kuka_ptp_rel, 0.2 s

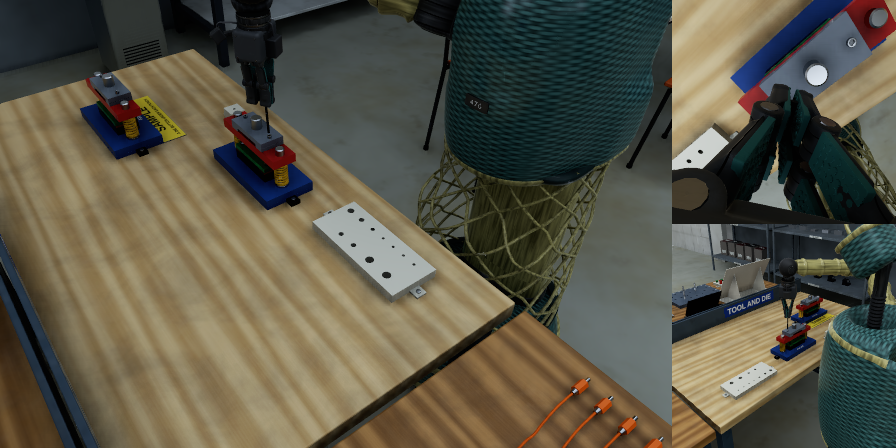R joints 112 62 85 123 -73 -96 123, 584 -257 1043, 0 0 -100, -88 -48 0, 4. Torso joints 562. Base. Camera 1162 624 1632, -50 -56 -67, -75 66 1

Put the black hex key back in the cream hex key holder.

PTP_REL {A1 1.42, A2 1.25, A3 1.05, A4 -0.62, A5 1.67, A6 -1.96, A7 -3.03}
GRIP(0.0)
SET_torso({t1 -1.5})
